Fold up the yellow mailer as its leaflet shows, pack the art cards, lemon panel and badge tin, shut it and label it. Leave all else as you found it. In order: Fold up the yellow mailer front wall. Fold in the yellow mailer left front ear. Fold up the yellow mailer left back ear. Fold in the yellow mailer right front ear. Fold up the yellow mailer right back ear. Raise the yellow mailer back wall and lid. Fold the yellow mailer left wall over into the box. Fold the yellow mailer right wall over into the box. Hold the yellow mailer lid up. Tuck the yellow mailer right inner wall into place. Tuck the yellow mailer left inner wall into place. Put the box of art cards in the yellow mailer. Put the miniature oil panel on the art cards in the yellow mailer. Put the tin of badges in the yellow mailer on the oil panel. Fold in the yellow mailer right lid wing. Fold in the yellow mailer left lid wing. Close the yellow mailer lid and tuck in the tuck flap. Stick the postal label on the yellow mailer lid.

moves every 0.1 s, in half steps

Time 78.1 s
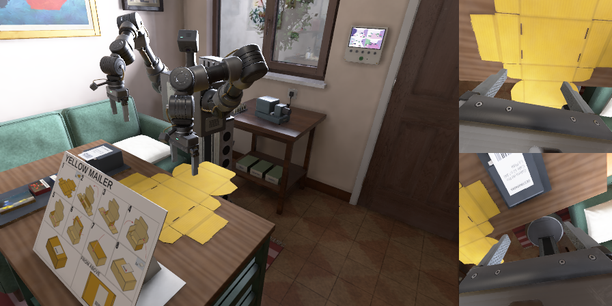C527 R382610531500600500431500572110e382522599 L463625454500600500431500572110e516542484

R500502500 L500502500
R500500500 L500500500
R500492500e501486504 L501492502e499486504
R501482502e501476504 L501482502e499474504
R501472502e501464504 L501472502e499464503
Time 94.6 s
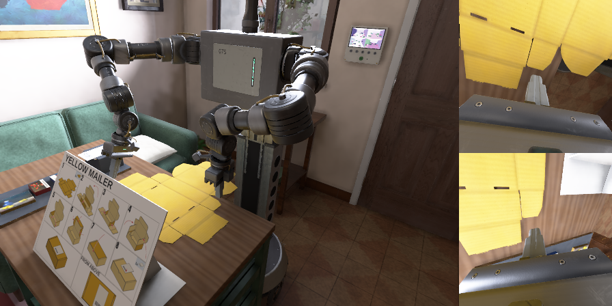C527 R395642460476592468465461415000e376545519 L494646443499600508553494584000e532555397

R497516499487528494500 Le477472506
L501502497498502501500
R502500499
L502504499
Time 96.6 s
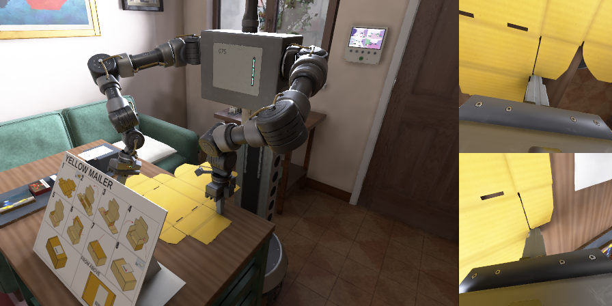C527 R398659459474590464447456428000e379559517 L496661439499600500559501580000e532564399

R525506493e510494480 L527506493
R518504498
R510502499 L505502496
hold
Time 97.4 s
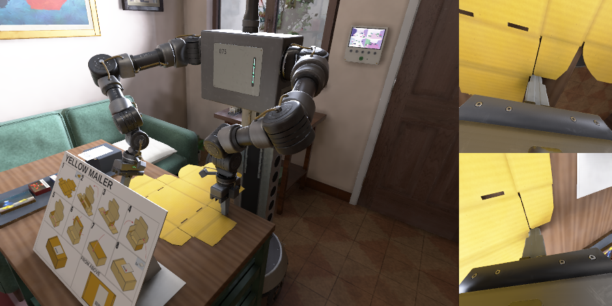C527 R402659458474590465447456427000e380559514 L500661438500600500559500581000e535563398

R499496498 L503496503
R496488495500498500500 L503488508501498502540
R496470495500498500500 L481472513508498512540
R505454490501498497500 L449460518517500524540
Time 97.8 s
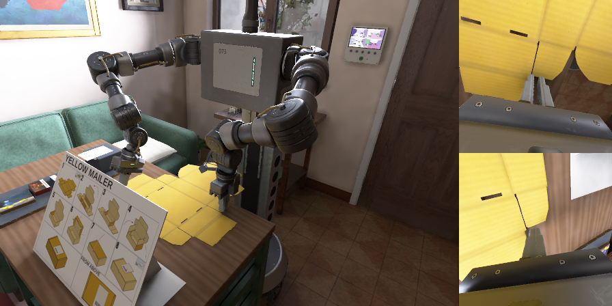C527 R401654457475590464448456427000e380556514 L497656440494600504558500581016e536562397

R520456474507498491500 L418468527525500534540
R535468454513500483500 L404486534528500539540
R541480443516500480500e530468447 L405500531525500536532e529530498
R545484440516498480500e534470446 L414510528521500529500
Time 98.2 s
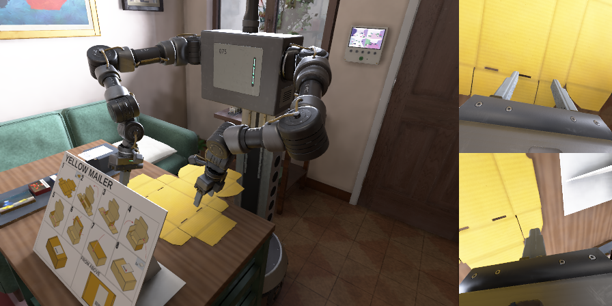C527 R409648447486595473444470423000e383550507 L478653446470593521558500581070e544566396

R545486442514498480500 L427522528512500517500
R544486444514498480500 L440530528
R544486444516498480500 L464530519
R543486442516498480500 L487524507
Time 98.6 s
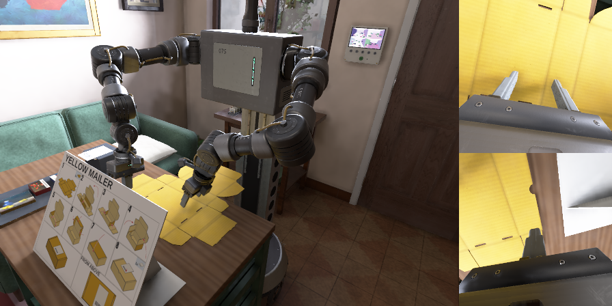C527 R417645437499598482442485420000e392548496 L468657451466591525558500581070e538572400

R545486442515498482500 L500520500
R545488446513498483500 L502518499
R527494467509500488500 L502516499
R506500487
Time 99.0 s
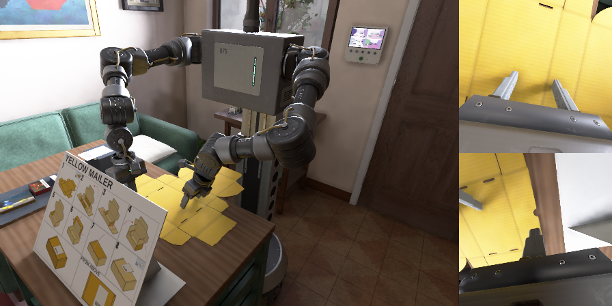C527 R426642426511599492442500419000e403549486 L467659451465590525558500581070e538574400

hold
hold
hold
hold
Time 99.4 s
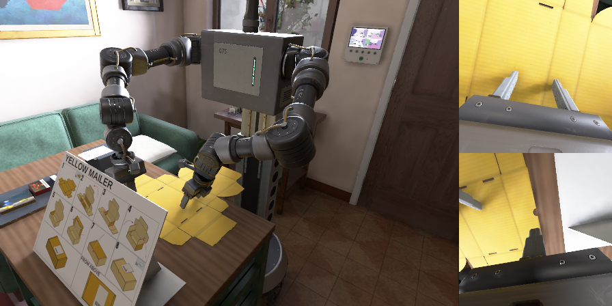C527 R425642426511599492442500419000e403549486 L467659451465590525558500581070e538574400

R499504498
R497506497
hold
hold
hold
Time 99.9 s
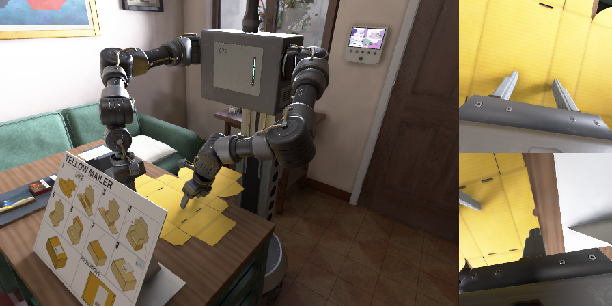C527 R425642426511599492442500419000e403549486 L467659451465590525558500581070e538574400

R495534487505500507500
R489566474510500511500
R489582468512500515500
R489576470510500516500
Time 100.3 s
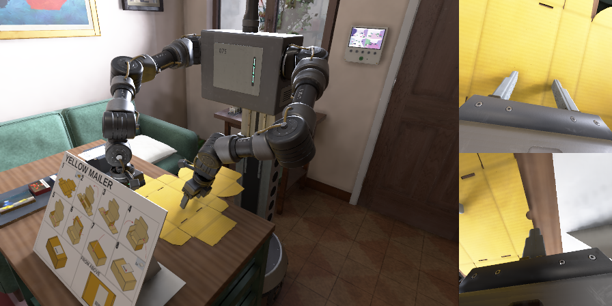C527 R423652422505600497442501419000e416556478 L467659451465590525558500581070e538574400

R493560481
R497540492501500504500
R501524504
R507512508
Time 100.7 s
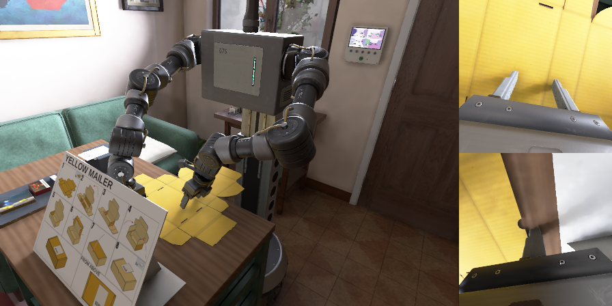C527 R423660420500600500442500419000e426564475 L467659451465590525558500581070e538574400

R509510514
R512508515
R509504514
R505498507
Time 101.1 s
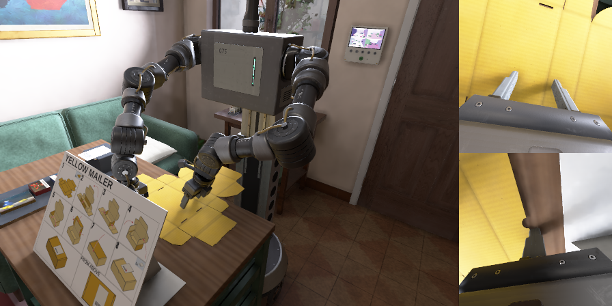C527 R424660422499600499442499419000e422562476 L467659451465590525559500581070e539574400

R506492504
R506486504
R506482506
R509478507e482464502
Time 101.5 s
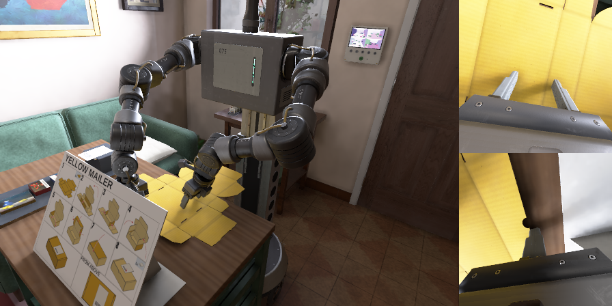C527 R424657422499600499442499419000e420560477 L467659451465590525559500581070e538574400

R510474511e477464502
R514472514
R517472517
R521474522
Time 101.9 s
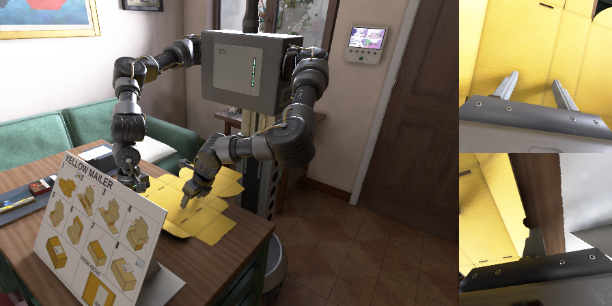C527 R426651424499600499441499419000e415554478 L467659451465590525559500581070e538574400

R524478527
R529484534503498497500
R537494546
R543504557
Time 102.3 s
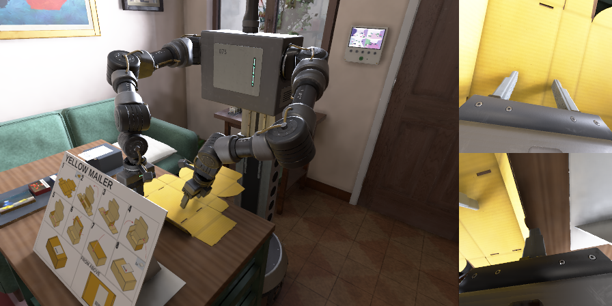C527 R430646430499600499442498419000e410550481 L467659451465590525559500581070e538574400

R544516559
R534520549
R529528541e489506510
R522532533
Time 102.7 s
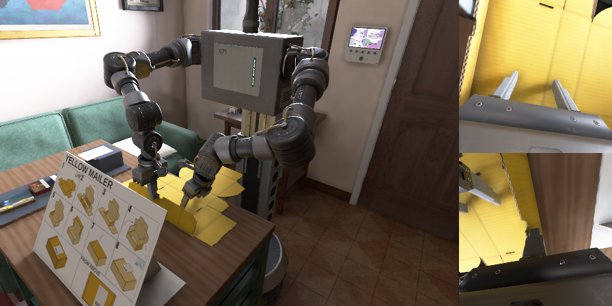C527 R438649441500600499442500419000e406552484 L467659451465590525559500581070e538574400

R515530524
R510526516
R506524511
R506524511
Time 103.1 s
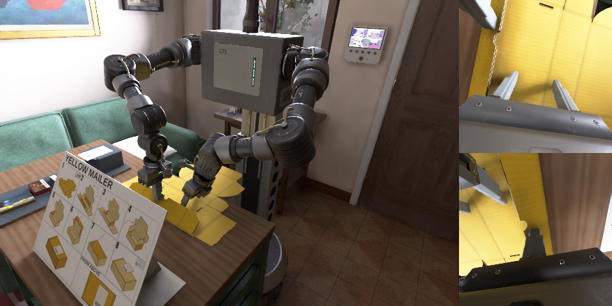C527 R440652444500600499442499419000e406554484 L467659451465590525559500581070e538574400

R506526511
R506528511
R503528509
R503530509
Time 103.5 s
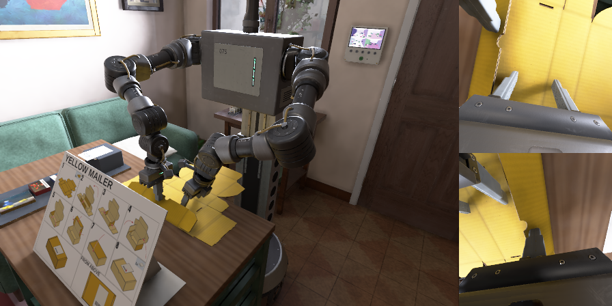C527 R441653444500600499442499419000e406555484 L467659451465590525559500581070e538574400

R503530509
R503532509
hold
hold
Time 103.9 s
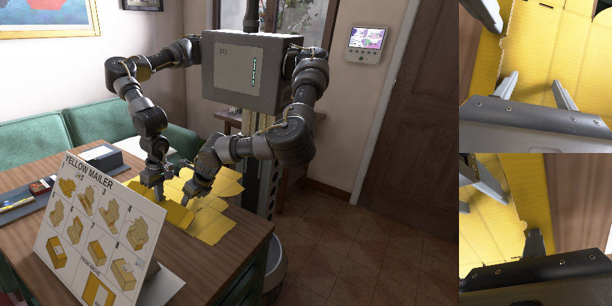C527 R441654445500600499442499419000e406556484 L467659451465590525559500581070e538574400

hold
hold
hold
hold
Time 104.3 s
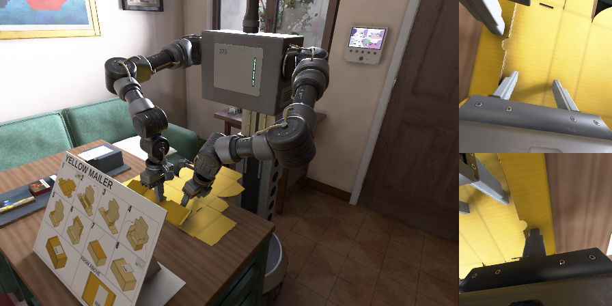C527 R441655445500600500442500419000e406557485 L467659451465590525559500581070e538574400

hold
hold
hold
hold
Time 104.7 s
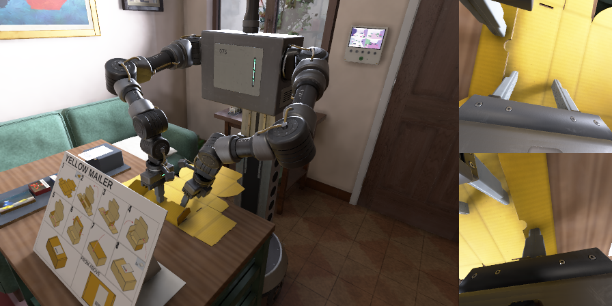C527 R442655445500600500442500419000e406557485 L467659451465590525559500581070e538574400

hold
hold
hold
R474482480
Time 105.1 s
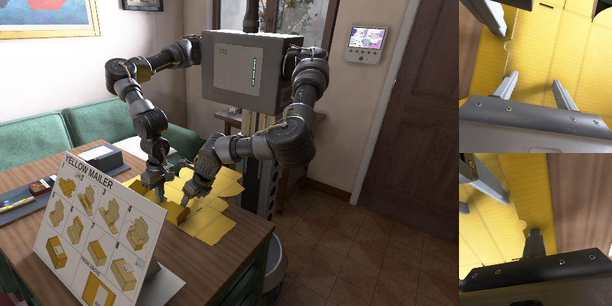C527 R442655445500600500442500419000e406557485 L467659451465590525559500581070e538574400

R448454461500500500516
R420458454
R405482465500500500527
R396504492496500495500e455482535
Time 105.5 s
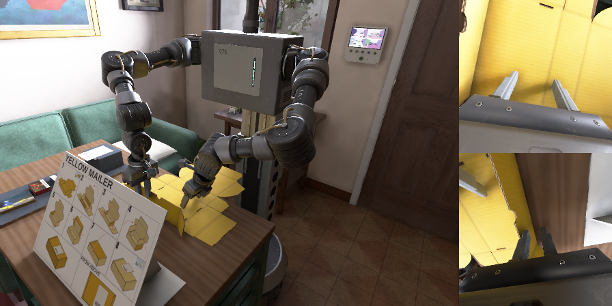C527 R427648438500600500442500419030e403551486 L467659451465590525559500581070e538574400

R392514519492500490500
R394520542488500485500
R408520551488500483526
R449514548
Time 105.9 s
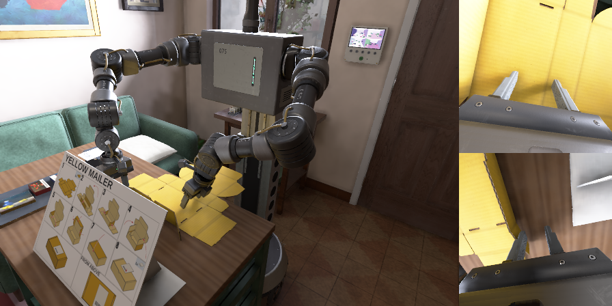C527 R406651445510599493442500419044e388552501 L467659451465590525559500581070e539574400

R499508539497500497518
R538504529
R553502524
R564504507e509494484
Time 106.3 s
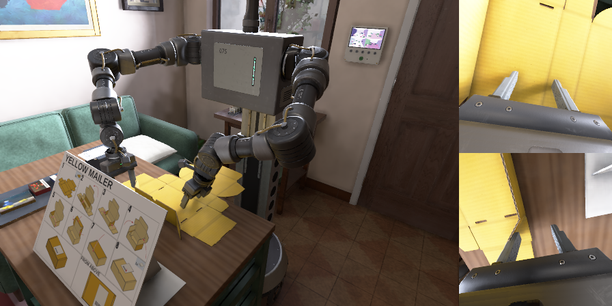C527 R410651452511599491442499419062e383553507 L467659451465590525559500581070e538574400

R569504491502500499492
R569504484
R562502484501500497487
R546504480
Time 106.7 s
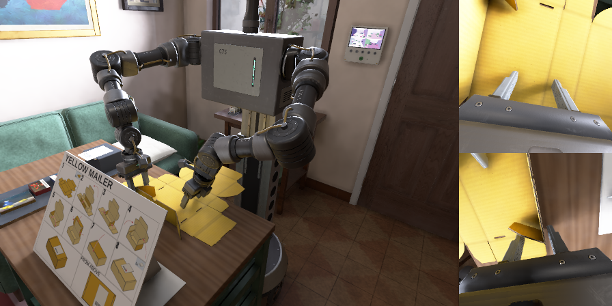C527 R423651451511599492442500419047e388554501 L467659451465590525559500581070e538574400

R526504472500500500463
R508504468
R494502470
R491502482
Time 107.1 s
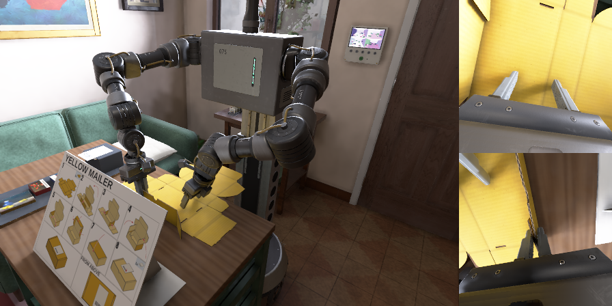C527 R427651445511599492442500419010e392554496 L467659451465590525559500581070e538574400

hold
L502516499
R498502494498500501512
R499498496
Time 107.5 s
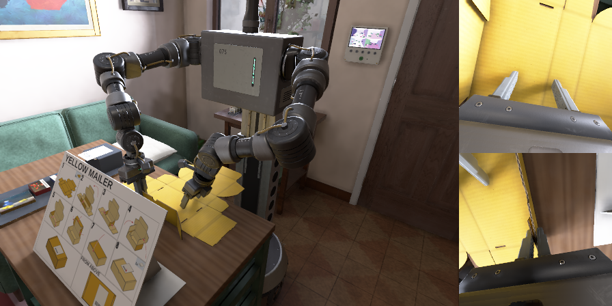C527 R427651444511599492442500418014e393554496 L467659451465590525558500581070e539574400

R497486499
R495462504
R493444505
R494458502
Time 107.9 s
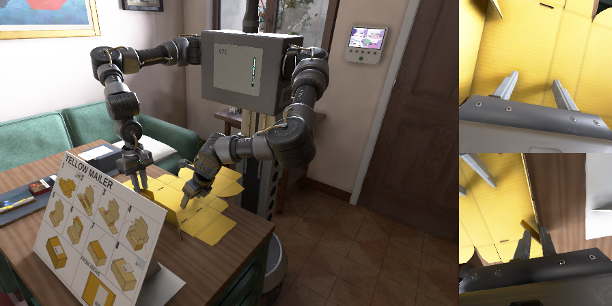C527 R426642444511599492442500418021e391549497 L467659451465590525558500581070e539574400

R498486501
R500502500
hold
hold
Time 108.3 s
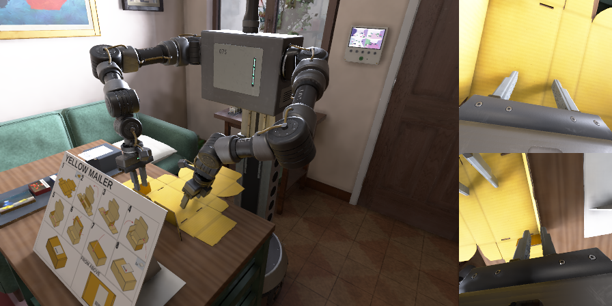C527 R426641445511599492442500418021e390548498 L467659451465590525558500581070e539574400

hold
hold
hold
R498502505500500500480
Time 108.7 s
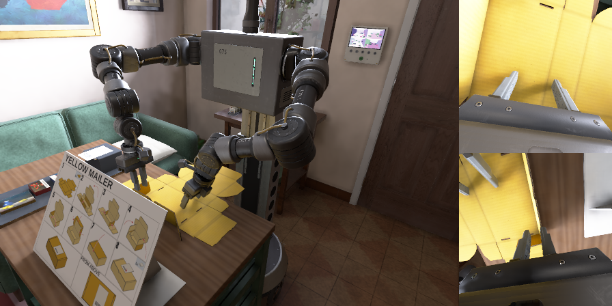C527 R426641445511599492442500418021e390548498 L467659451465590525558500581070e539574400

R489494548e470482534
R482490593e447476565
R484498618503500501500e443484579
R494512621503500503500e456498568
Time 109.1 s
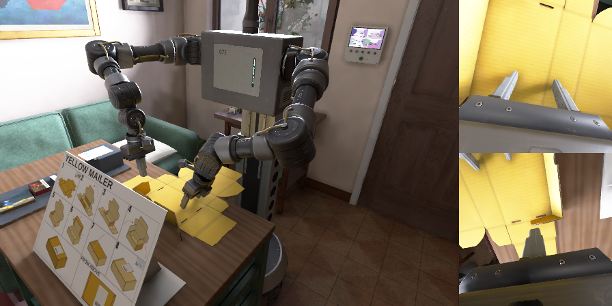C527 R424640464510599492442500419000e382546509 L467659451465590525558500581070e539574400

R506526619506500504500e467506556
R511534617506502506500e474516547
R512540612506502506500e482522538
R510546602506500506500
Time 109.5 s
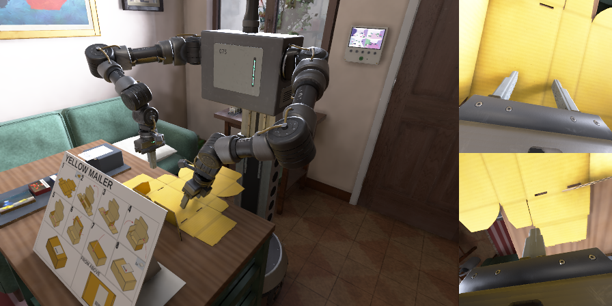C527 R426645486506600495441500419000e376550519 L467659451465590525558500581070e539574400

R507564569507500508500
R506576534508500510500
R503566509
R504546499
